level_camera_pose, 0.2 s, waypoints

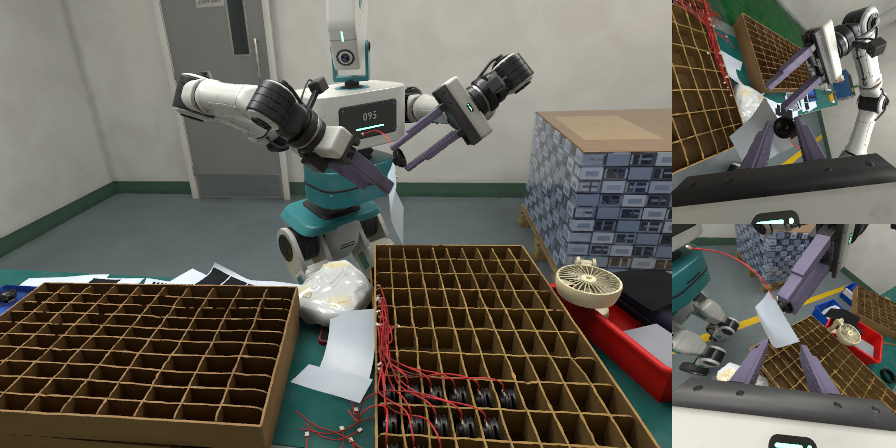R 56 277 799, 64 67 38, 61 -13 -78, 59. L 121 241 855, -83 54 -14, -56 -81 18, 39. Camera 554, -2 41 91, 100 6 0
R514569450564567538561487422059 L530560464417554486444419518039

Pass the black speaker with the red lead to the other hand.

R516567449557568546572485433058 L530560464417554485444419518030
